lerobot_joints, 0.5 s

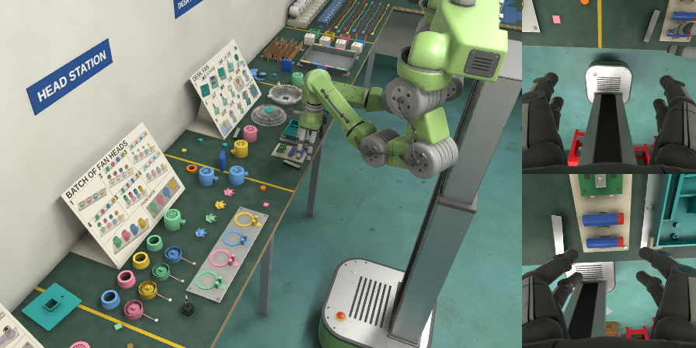R joints -1 -29 75 45 144 111 -123, 452 -192 75, 0 -1 -100, -3 -100 1, 78, tips 18 -47 147, 18 47 147, -18 47 147, -18 -47 147. L joints -32 -32 86 58 121 146 -117, 389 5 211, 0 0 -100, 0 -100 0, 126, tips 18 74 147, 18 -74 147, -18 -74 147, -18 74 147. Torso joints 789. Base. Camera 72 1331 1197, 27 -72 -64, -93 -37 3
{"right_j1.pos": -1.1, "right_j2.pos": -28.9, "right_j3.pos": 75.0, "right_j4.pos": 44.9, "right_j5.pos": 143.7, "right_j6.pos": 110.9, "right_j7.pos": -123.2, "right_grip.pos": 62, "right_thumb_x.pos": 18.4, "right_thumb_y.pos": -47.0, "right_thumb_z.pos": 147.0, "right_index_x.pos": 18.4, "right_index_y.pos": 46.9, "right_index_z.pos": 146.8, "right_middle_x.pos": -18.4, "right_middle_y.pos": 46.9, "right_middle_z.pos": 146.6, "right_ring_x.pos": -18.4, "right_ring_y.pos": -46.9, "right_ring_z.pos": 146.8, "left_j1.pos": -32.1, "left_j2.pos": -32.5, "left_j3.pos": 85.9, "left_j4.pos": 58.5, "left_j5.pos": 121.2, "left_j6.pos": 146.3, "left_j7.pos": -116.7, "left_grip.pos": 100, "left_thumb_x.pos": 18.4, "left_thumb_y.pos": 74.0, "left_thumb_z.pos": 146.6, "left_index_x.pos": 18.4, "left_index_y.pos": -74.1, "left_index_z.pos": 146.5, "left_middle_x.pos": -18.4, "left_middle_y.pos": -74.1, "left_middle_z.pos": 146.5, "left_ring_x.pos": -18.4, "left_ring_y.pos": 74.1, "left_ring_z.pos": 146.5, "t1.pos": 788.9, "forward.pos": 0.0, "left.pos": 0.0, "turn_left.pos": 0.0}

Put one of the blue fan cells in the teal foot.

{"right_j1.pos": -1.0, "right_j2.pos": -28.4, "right_j3.pos": 73.6, "right_j4.pos": 44.6, "right_j5.pos": 144.7, "right_j6.pos": 109.2, "right_j7.pos": -123.4, "right_grip.pos": 62, "right_thumb_x.pos": 18.4, "right_thumb_y.pos": -46.9, "right_thumb_z.pos": 147.1, "right_index_x.pos": 18.4, "right_index_y.pos": 47.2, "right_index_z.pos": 146.8, "right_middle_x.pos": -18.4, "right_middle_y.pos": 47.5, "right_middle_z.pos": 146.6, "right_ring_x.pos": -18.4, "right_ring_y.pos": -47.3, "right_ring_z.pos": 146.8, "left_j1.pos": -32.1, "left_j2.pos": -32.5, "left_j3.pos": 86.0, "left_j4.pos": 58.5, "left_j5.pos": 121.2, "left_j6.pos": 146.3, "left_j7.pos": -116.7, "left_grip.pos": 100, "left_thumb_x.pos": 18.4, "left_thumb_y.pos": 74.0, "left_thumb_z.pos": 146.6, "left_index_x.pos": 18.4, "left_index_y.pos": -74.1, "left_index_z.pos": 146.5, "left_middle_x.pos": -18.4, "left_middle_y.pos": -74.1, "left_middle_z.pos": 146.5, "left_ring_x.pos": -18.4, "left_ring_y.pos": 74.1, "left_ring_z.pos": 146.5, "t1.pos": 788.9, "forward.pos": 0.0, "left.pos": -0.1, "turn_left.pos": 0.0}
